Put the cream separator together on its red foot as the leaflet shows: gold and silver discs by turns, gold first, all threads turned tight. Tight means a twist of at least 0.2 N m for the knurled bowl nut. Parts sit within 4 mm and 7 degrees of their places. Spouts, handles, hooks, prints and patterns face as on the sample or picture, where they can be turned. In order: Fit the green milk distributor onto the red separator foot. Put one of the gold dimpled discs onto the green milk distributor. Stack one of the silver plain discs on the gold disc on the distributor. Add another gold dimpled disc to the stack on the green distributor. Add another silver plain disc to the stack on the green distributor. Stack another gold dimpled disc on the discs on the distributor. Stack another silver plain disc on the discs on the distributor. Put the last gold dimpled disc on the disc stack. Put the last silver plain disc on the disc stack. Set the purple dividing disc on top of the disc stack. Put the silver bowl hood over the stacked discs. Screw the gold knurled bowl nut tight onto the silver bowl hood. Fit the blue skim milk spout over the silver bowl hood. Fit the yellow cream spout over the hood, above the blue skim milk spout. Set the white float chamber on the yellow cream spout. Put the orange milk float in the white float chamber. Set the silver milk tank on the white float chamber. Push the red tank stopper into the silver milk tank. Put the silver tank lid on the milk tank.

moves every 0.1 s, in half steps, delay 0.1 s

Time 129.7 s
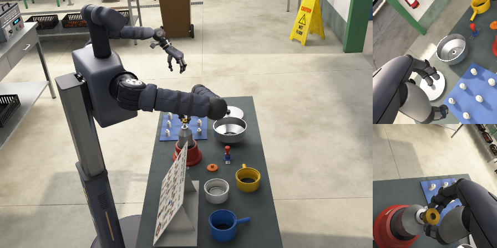C533 R479770669500600500432500573023t515526624i524564625m506564625r490543556l478542551e516700578 L469741755499600497410500543047t515485624i524422626m506422626r490460566l479461560e373677753

Rt502519495
R500500497503500500500t501517495
Rt501516496i499491497m500493497
R500498500t501515496
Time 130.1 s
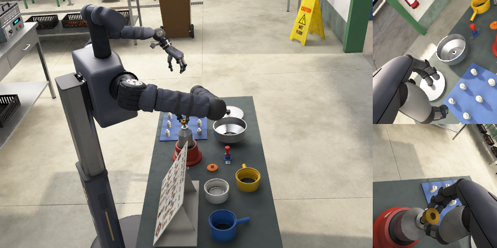C533 R477772670500600500431500573022t515527624i524564625m506564625r490543556l478542551e515702581 L469741754499600497410500543047t515485624i524422626m506422626r490460566l479461560e373677753

Rm500494498
Rt502514497i498492498
R500500500
R500504500
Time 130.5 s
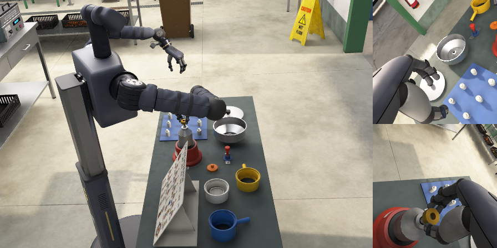C533 R477772670500600500431500573023t515526624i524564625m506564625r490543556l478542551e515702581 L469741755499600497410500543047t515485624i524422626m506422626r490460566l479461560e373677753

R500506500t501513497i499492498
R500506500t501512497i499493498m500495498
R500506500t501511497
R500510500t501510497i499494498m500496498
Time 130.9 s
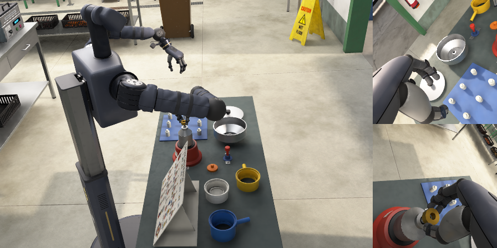C533 R477773670500600500431500573023t515526624i524564626m506564625r490543556l478542551e515703581 L469741755499600497410500543047t515485624i524422626m506422626r490460566l479461560e373677753

R502508499t501510498m500496499
Rt501512497i499493498
Rt501516496i499491498m500494498
hold
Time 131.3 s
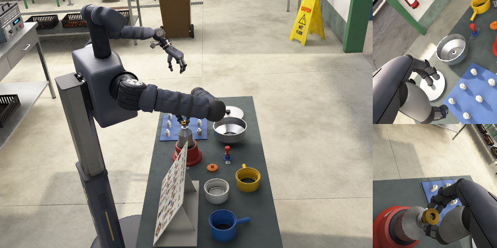C533 R478775670500600500431500573023t515526624i524564625m506564625r490543556l478542551e514704581 L469741755499600497410500543047t515485624i524422626m506422626r490460566l479461560e373677753

Rt502516496m500492497
R500502500i498491497
R500506500
R500510500
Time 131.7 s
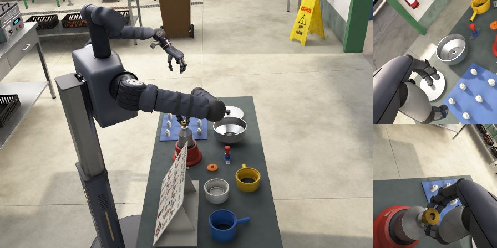C533 R478775670500600500431500573023t515526624i524564625m506564625r490543556l478542551e514704581 L469741755499600497410500543047t515485624i524422626m506422626r490460566l479461560e373677753

R500510500t502515497m500494498
R499506498499506498500e501496502
R500502497499514498500e503490498
R500504497498532501500t502514496i499492498e499506483
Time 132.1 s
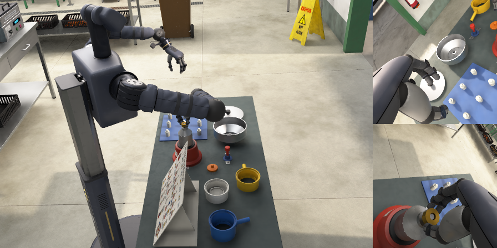C533 R478776671501600500433500575023t515526625i524564625m506564625r490543556l478542551e514704581 L469741755499600497410500543047t515485624i524422626m506422626r490460566l479461560e373677753

R500506497498556501500t502513497i499493498m500495498e487542460
R499504496499572498500t502511497i499494498e467580447
R499506496499582498500t502512497e456590453
R500506497499588498500t503513497i498493498
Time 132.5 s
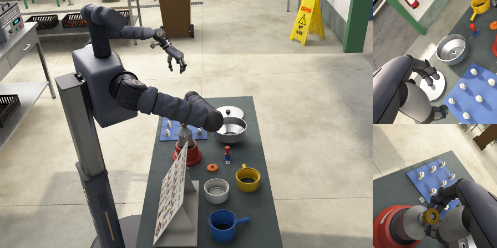C533 R478776671500600500470500595023t514526624i524564625m506564625r490543556l478542551e511712574 L469741755499600497410500543047t515485624i524422626m506422626r490460566l479461560e373677753

R500506497499590498500t503515496i498491498m500493498
R500506497499592498500t503518495i498489497m500491497
R500506497500592500500
R500506497500580500500m499492497
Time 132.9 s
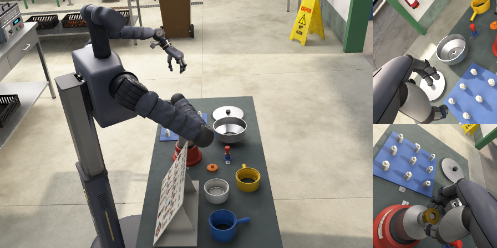C533 R478776671500600500542500591022t515526624i524564625m507564625r490543556l478542551e498732572 L469741755499600497410500543047t515485624i524422626m506422626r490460566l479461560e373677753

R500504497499546498500t503517496i498490497
hold
hold
Rt502516496m500494498
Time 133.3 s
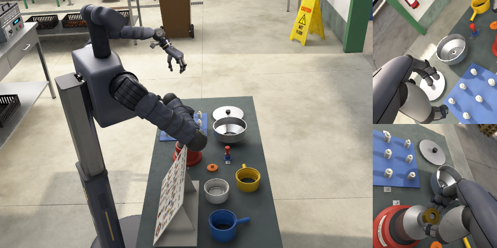C533 R478776671500600501559499580022t516526624i524564625m506563625r490543556l478542551e494736575 L469741755499600497410500543047t515485624i524422626m506422626r490460566l479461560e373677753

Rt501510498i499494499m500496499
R500506497t500502500i500498500m500499500
R503506500t500499500i500501500m500501500
R511504512t500498500i500502500m500502500
R515504523t500497500i500504500m500504500
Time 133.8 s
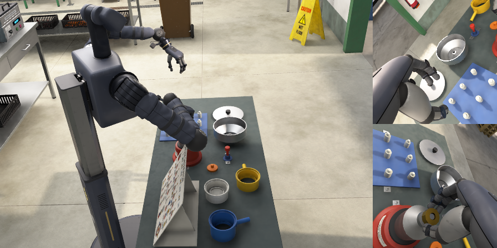C533 R478776671500600500559500581026t516524625i524565626m506564625r490543556l478542551e494736575 L469741755499600497410500543047t515485624i524422626m506422626r490460566l479461560e373677753

R506502528500494500500t500498500i500507500m500507500r500500501l500500501
R496502528500488500500t500497499i500511500m500511500r500497503l501498503
R496502528500484500500m500509500r500498506l500499503
R502502529500484500500t500503499m501506500r500499504l501498505
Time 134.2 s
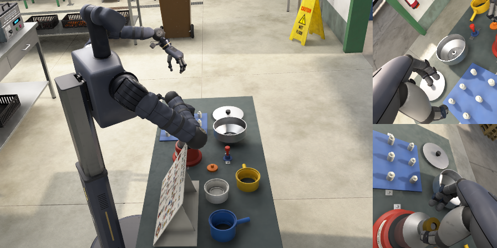C533 R478777676500600500555500584048t515510625i524574626m506573625r490541558l478541553e495735579 L469741754499600498410500543047t515485624i524422626m506422626r490460566l479461560e373677753

R509502526502484499500t499506499r500500503l500499503
R515500519502484499500t498509499r500500502
R523500510500484500500t495510499r500500502l500500502e520480500
R528502504500484500500t492510499r500500502e522478493
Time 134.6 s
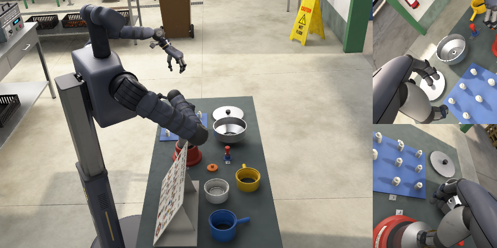C533 R479777681500600500545500590051t522511624i524577626m507577625r490541563l478539556e496734582 L468741755499600497410500543047t515485624i524422626m506422626r490460566l479461560e373677753

R531502494502484499500t490507499r500500502
R525504483500484500500t487501500r500500502l501500502
R515504474500484500500t489495501
R503504470500482500500t493491501
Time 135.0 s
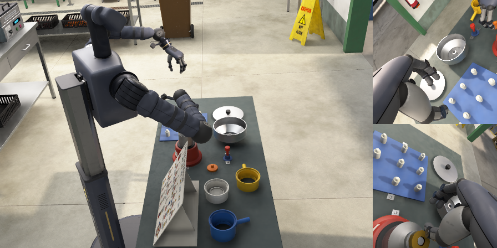C533 R484777680500600500535500594037t513525622i524577626m507577625r490541565l479539559e500730580 L469741755499600497410500543047t515485624i524422626m506422626r490460566l479461560e373677753

R491502474500482500500t497490501
R484500482500484500500t501491501
R479500486500486500500t503493501
R474500492500484500500t505495501
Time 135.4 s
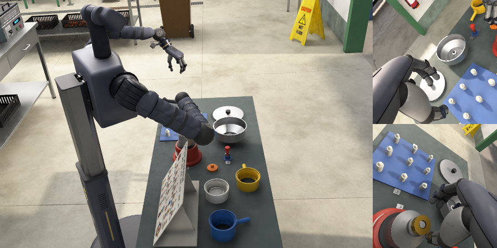C533 R482777675500600500523500597047t508516624i524577626m507577625r490541566l479539560e502728575 L469741755499600497410500543047t515485624i524422626m506422626r490460566l479461560e373677753

R473500498500484500500t506497501
R475500507500486500500t506499501
R477500515500486500500t506502501
R481500522500484500500t505504500
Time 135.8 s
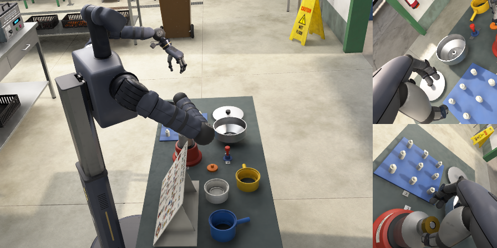C533 R477777675500600500512500599053t513509625i524577626m507577625r490541566l479539560e502727575 L469741754499600497410500543047t515485624i524422626m506422626r490460566l479461560e373677753

R491500524500484500500t504506500
R501500524500486500500t502508500
R509500521501486502500t499509500
R518500517500484500500t496509499
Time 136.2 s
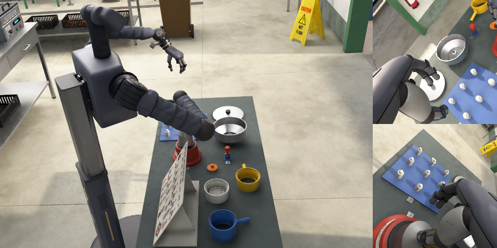C533 R474777680500600500499500600049t522513625i524577626m507577625r490541566l479539560e503725580 L468741755499600497410500543047t515485624i524422626m506422626r490460566l479461560e373677753

R524502509500484500500t493507499e516474508
R528502501500484500500t490503499
R528504491500486500500t489498500
R523506480500486500500t490493500
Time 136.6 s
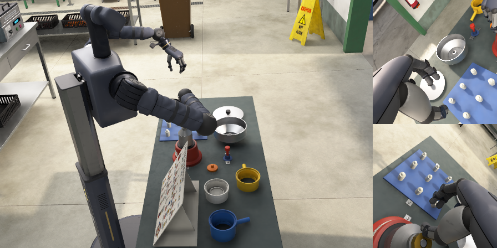C533 R477777682500600500489500599037t519525623i524577626m507577625r490541566l479539560e506722582 L468741755499600497410500543047t515485624i524422626m506422626r490460566l479461560e373677753

R515504474500484500500t493489501
R504504469500484500500t497486501
R494502472500486500500t500487501
R485502477500486500500t503490501
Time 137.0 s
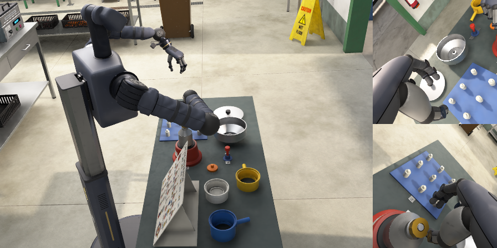C533 R480778677500600500478500598045t508517623i524577626m507577625r490541566l479539560e508719578 L469741755499600497410500543047t515485624i524422626m506422626r490460566l479461560e373677753

R478500481500484500500t505494501
R476500488500484500500t506498501
R475500497500486500500t506501501
R475500504500486500500t506503500
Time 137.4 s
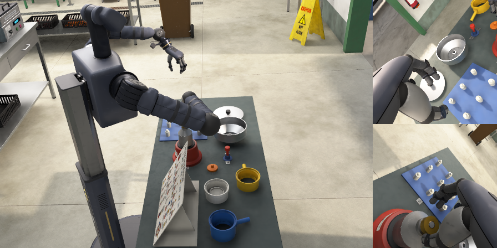C533 R475778674500600500467500594054t512508624i524577626m507577625r490541566l479539560e509718576 L469741755499600497410500543047t515485624i524422626m506422626r490460566l479461560e373677753

R477500513500484500500t505505500
R483500518500484500500t503507500
R491500522500486500500t501508500
R500500523500486500500t498509500e505486529
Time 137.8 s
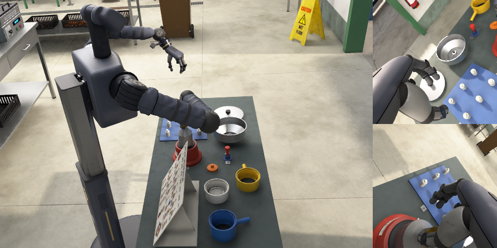C533 R471778676500600500457500590053t520509625i524577626m507577625r490541566l479539560e508717581 L469741754499600497410500543047t515485624i524422626m506422626r490460566l479461560e373677753

R509500521500484500500t495509499
R518502517500484500500t492507499
R527502509500484500500t490502499
R530502500500484500500t489497500
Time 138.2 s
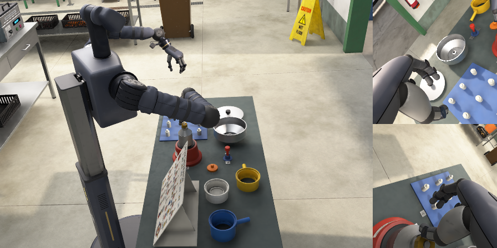C533 R471778680500600500447500585039t521523623i524577626m507577625r490541566l479539560e509715586 L468741755499600497410500543047t515485624i524422626m506422626r490460566l479461560e373677753

R529504488500484500500t491492501
R523504480500486500500t494489501
R515504474500486500500t498487501
R505502471500484500500t501488501
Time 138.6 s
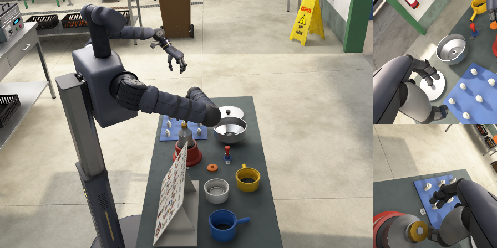C533 R476778679500600500438500578041t508521623i524577626m507577625r490541566l479539560e510713586 L469741755499600497410500543047t515485624i524422626m506422626r490460566l479461560e373677753

R494502469500484500500t504491501
R494500472500488500500t506494501
R505500474500494500500t507498501
R517498477500498500500t506501501
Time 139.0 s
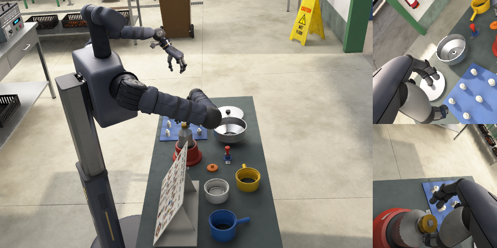C533 R475778673500600500430500571053t512510624i524577626m507577625r490541566l479539560e510713582 L469741755499600497410500543047t515485624i524422626m506422626r490460566l479461560e373677753

R515498486t503505500
Rt501506500
R500500500
Rt499503500
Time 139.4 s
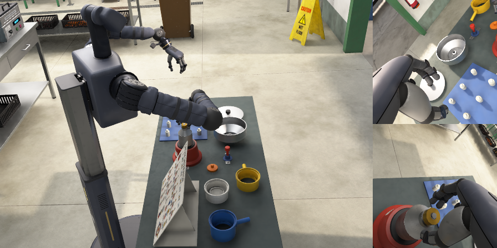C533 R478778670500600500430500571048t516514625i524577626m507577625r490541566l479539560e511713579 L469741754499600497410500543047t515485624i524422626m506422626r490460566l479461560e373677753

hold
R500500500500498500500
R497500502e502494506
R487500512
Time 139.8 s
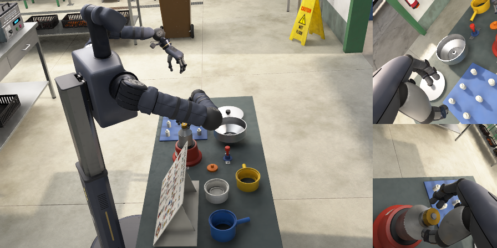C533 R478778670500600500429500571046t515516625i524577626m507577625r490541566l479539560e511713579 L469741755499600497410500543047t515485624i524422626m506422626r490460566l479461560e373677753

R479500519500502500500
R474500509
R476500498
R474500499t501506499
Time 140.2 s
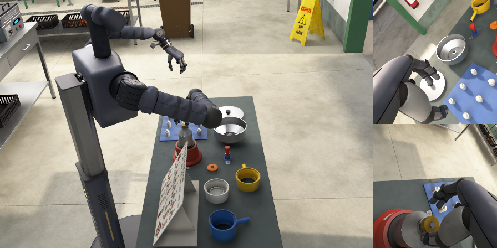C533 R474778672500600500430500571052t514510625i524577626m507577625r490541566l479539560e511713582 L469741755499600497410500543047t515485624i524422626m506422626r490460566l479461560e373677753

R475500507t502509499
R477500515t501510499
R483500523t499512499
R495500526t496509499
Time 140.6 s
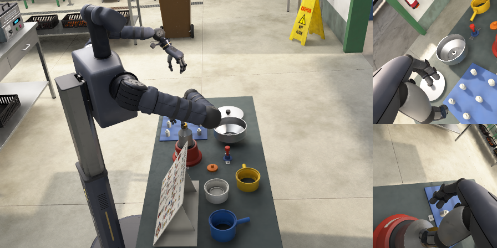C533 R469778674500600500430500571048t519514624i524577626m507577625r490541566l479539560e510714584 L469741754499600498410500543047t515485624i524422626m506422626r490460566l479461560e373677753

R505500526t494506499
R514500522t493502500
R522502516t493498500
R527502509t494495501
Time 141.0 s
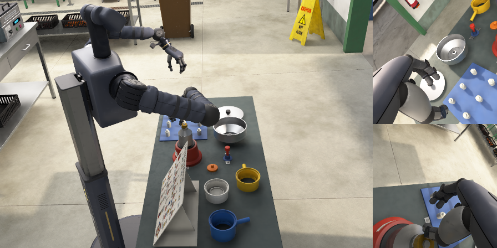C533 R469778679500600500430500571037t516525623i524577626m507577625r490541566l479539560e509714588 L468741755499600497410500543047t515485624i524422626m506422626r490460566l479461560e373677753

R528502501t496492501
R526502491t498490502
R522502483t500489501
R515502476t503488501
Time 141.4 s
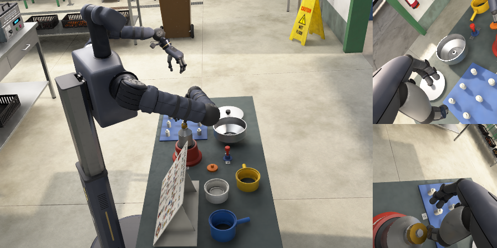C533 R474778679500600500430500571039t510523624i524577626m507577625r490541566l479539560e509714588 L469741755499600497410500543047t515485624i524422626m506422626r490460566l479461560e373677753

R507502472t505489501
R497502472t508492501e507494480
R489502476t508497501
R484502482t507501500
